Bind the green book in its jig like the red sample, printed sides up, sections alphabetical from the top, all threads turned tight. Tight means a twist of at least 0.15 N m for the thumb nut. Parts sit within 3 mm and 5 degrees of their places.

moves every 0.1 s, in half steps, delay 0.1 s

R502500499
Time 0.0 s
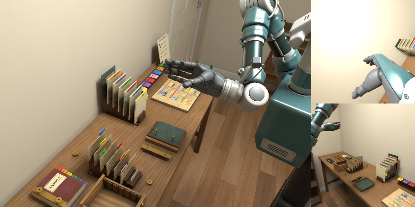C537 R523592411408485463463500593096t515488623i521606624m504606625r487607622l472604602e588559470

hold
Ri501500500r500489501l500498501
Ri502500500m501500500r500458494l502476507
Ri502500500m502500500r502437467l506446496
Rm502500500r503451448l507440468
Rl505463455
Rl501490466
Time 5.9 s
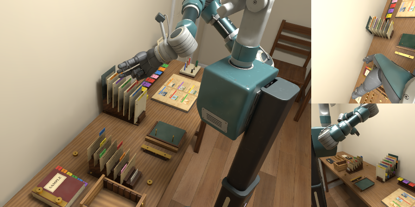C537 R483615445415533460494571570096t515488623i523606624m506606625r490540566l479539560e549571520

R555508452422482451500e509590570
R555486452414484453500e517596567
R555462456408486455500e522606565
R548438470404488457500e529610560
R539416489400492461500e538612556
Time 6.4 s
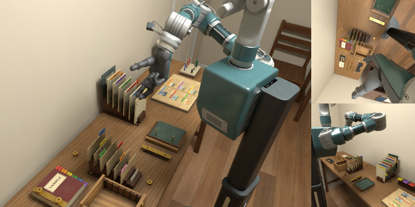C537 R496616434434527430521596517096t515488623i523606624m506606625r490540566l479539560e552593537

R526398515396496463500
R513388545392502464500e550624539
R495386579392508463500e561622534
R481394611392516463500e571616528
R469412643392522463500e574618515
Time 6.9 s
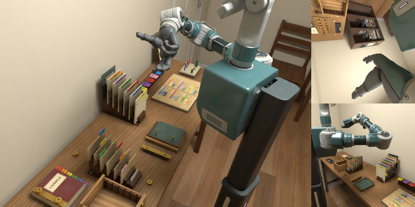C537 R503591437438479424551563441096t515488623i523606624m506606625r490540566l479539560e563621548

R460438671395528461500e582612507
R454468693398532458500e587608499
R453504706402534456500e593600492
R459542713406536452500e596592486
R467580713411536447500e600582480
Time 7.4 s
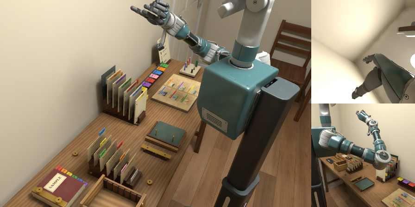C537 R493574486411458480536465414096t515488623i523606624m506606625r490540566l479539560e585647550

R480612703417536445500e602570474
R497640685422534443500e603558472
R515660662426532441500e603546470
R531674635431526439500e600536469
R547676611434522440500e596524469
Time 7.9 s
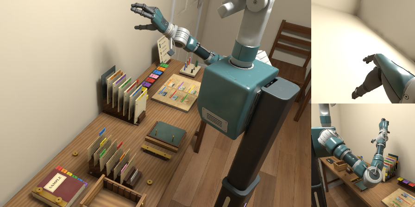C537 R489605537403508522483411458096t515488623i523606624m506606625r490540566l479539560e610662545

R559672583439518442500e589512469
R566656560441514445500e582502473
R568632540441508452500e570492480
R569608527442506458500e560484487
R566582517444504463500e551480493
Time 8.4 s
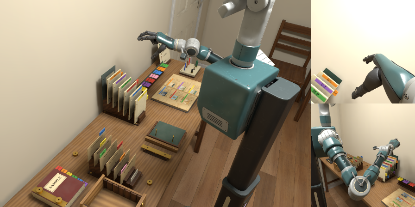C537 R502644557421559517441419507096t515488623i523606624m506606625r490540566l479539560e631665538

R561562510446504467500e542476497
R556544504450502472500e535476500
R553530496454502475500e530476500
R549522492458500479500e528478499
R543514490461500482500e523480498
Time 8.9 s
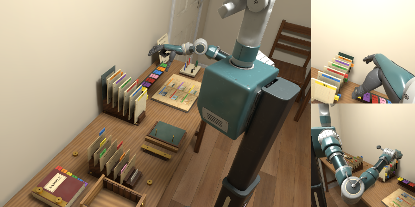C537 R520664560443580482422454542096t515488623i523606624m506606625r490540566l479539560e642660536

R539510489465500485500e522482499
R534504487470500487500e518482501
R529500487474498490500e515486500
R525498487479498492500e511488500
R519498489483498492500
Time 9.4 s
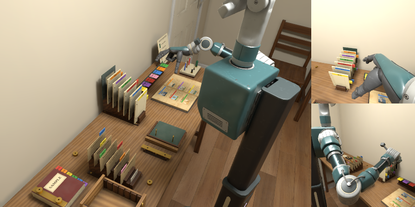C537 R530666556453578458417478552096t515488623i523606624m506606625r490540566l479539560e647656536

R514498492489498494500
R508498494492498497500
R505498496
hold
hold
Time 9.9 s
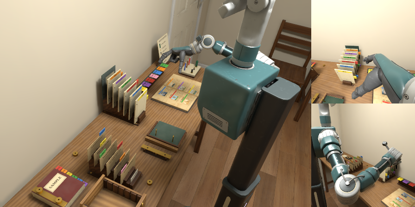C537 R533666555457575450416487552096t515488623i523606624m506606625r490540566l479539560e648654536

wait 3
R499498494
hold
hold
R498498496
hold
hold
Re495516493
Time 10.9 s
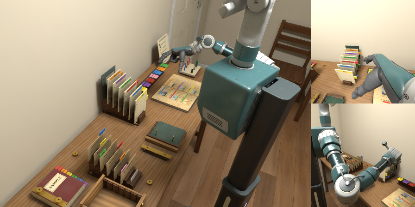C537 R533665555457575450416487552096t515488623i523606624m506606625r490540566l479539560e649654536

Re479544483
Re467566475
Re457574471
R498498496e450572470
Re444568468
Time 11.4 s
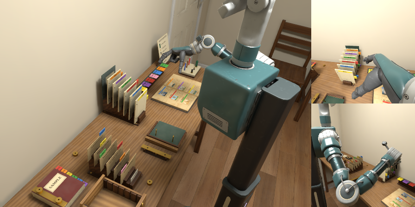C537 R533665555457575450416486552096t515488623i523606624m506606625r490540566l479539560e643665532

Re438564468
Re433560468
R498498495e430554470
Re441538476
hold
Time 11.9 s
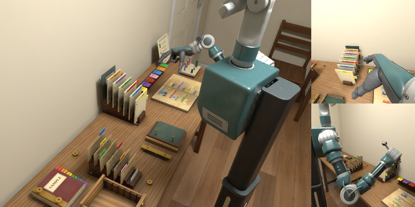C537 R533665555457575450416486553096t515488623i523606624m506606625r490540566l479539560e627681524

hold
hold
hold
hold
R486508502496500502500t500503501i500494501m500497500
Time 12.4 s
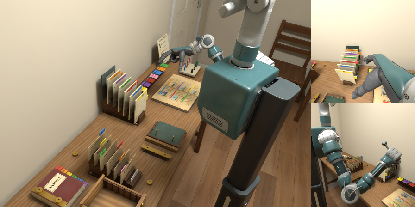C537 R533665555457575450416486552096t515488623i523606624m506606625r490540566l479539560e623683522

R468522507491500504500t500508501i500489501m500492500
R442540517483498505500t500512501i500486501m500488500
R421554524479498507500t500512500i501488500m500488500
R408564530476498511500t500511500i501489500m500488500e419510499
R406568530476498511500t500512500i500489500m500488500e413508497
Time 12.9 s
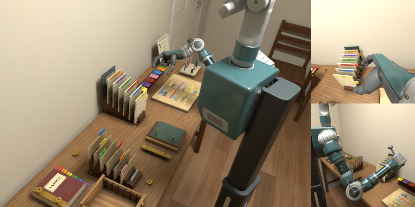C537 R521674559455566441416489553073t515502624i524588626m506592625r490540566l479539560e615685523

R406566529474500511500t500514500i500489500m500488500
R406566530476500511500t500512500i500488500m500488500
R406566530476500511500t500510500i500488500m500488500
R408566530476500511500t500509500i500487500m500488500
R416558524478500510500t500509500i500494500m500488500
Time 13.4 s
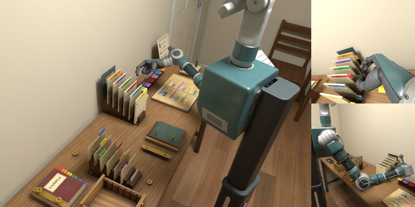C537 R499688566451549428416493553040t515518624i524571626m506575625r490540566l479539560e592683524

R429548518482500508500t500510500i500493500m500493500
R443536510487500506500t500509500m500494500
R459522492493500503500t500504500
R475510478i500498499m500499499
R489502481t500501500i500500499m500499500
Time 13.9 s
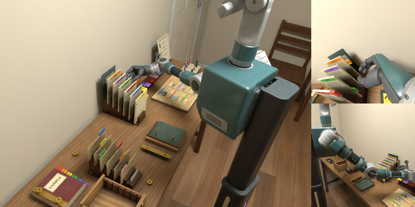C537 R481700570449534421415495553015t515531625i524561626m506562626r490540566l479539560e573672529

Rt500502500
Ri500501500
hold
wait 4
R503498497
hold
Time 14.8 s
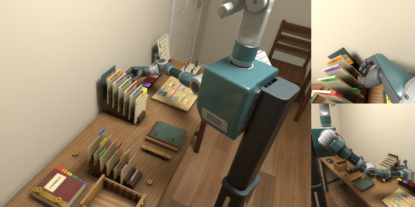C537 R481700569449534421416495553013t515533625i524561625m506561626r490540566l479539560e573673528

hold
hold
R501492488501502502500
R505486481
R502486471
R497490469
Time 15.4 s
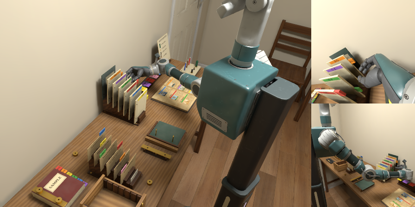C537 R481698567448534422416495554013t515533625i524561625m506561626r490540566l479539560e575676526

R489496465
R485496467
R485498467
R487498471t500503500i500499501m500497500
R491498475t500505500i500496501m500494500
